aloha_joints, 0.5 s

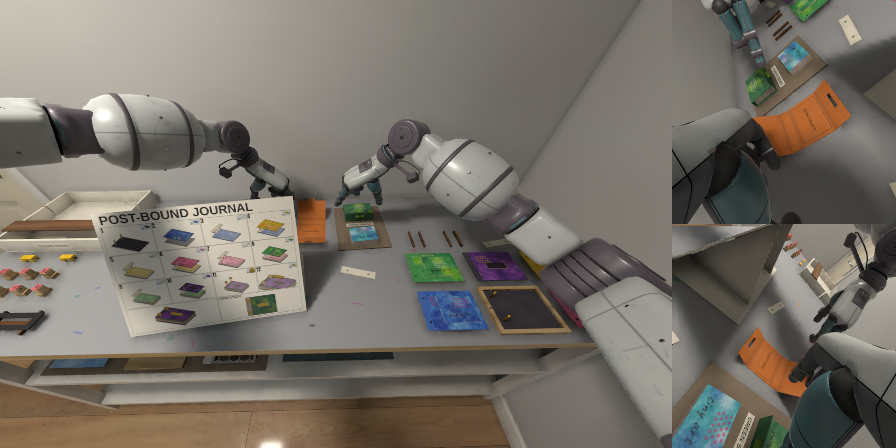R joints 92 29 -57 87 83 -73 -54, 809 -12 126, 26 0 -97, -10 99 -3, 80, tips 22 -10 153, 21 126 154, 9 54 93. L joints 131 48 -120 85 115 -47 -53, 818 282 93, 11 24 -96, -26 94 21, 35, tips 23 -20 142, 23 -95 140, 8 -54 93. Torso joints 431. Base. Head 5 43. Camera 221 7 570, 73 6 -68, 9 -100 0
[2.285, 0.831, -2.094, 1.489, 2.007, -0.819, -0.920, 0.29, 0.023, -0.020, 0.142, 0.023, -0.095, 0.140, 0.008, -0.054, 0.093, 1.603, 0.508, -1.003, 1.513, 1.457, -1.273, -0.938, 0.67, 0.022, -0.010, 0.153, 0.021, 0.126, 0.154, 0.009, 0.054, 0.093, 0.431, 0.000, 0.000, 0.000, 0.088, 0.749]

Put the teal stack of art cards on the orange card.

[2.250, 0.822, -2.057, 1.363, 2.060, -0.811, -0.868, 0.28, 0.024, -0.021, 0.137, 0.023, -0.095, 0.138, 0.008, -0.054, 0.093, 1.501, 0.608, -0.983, 1.631, 1.522, -1.225, -1.091, 0.72, 0.021, -0.014, 0.152, 0.022, 0.129, 0.153, 0.009, 0.054, 0.093, 0.431, 0.000, 0.000, 0.000, 0.088, 0.746]
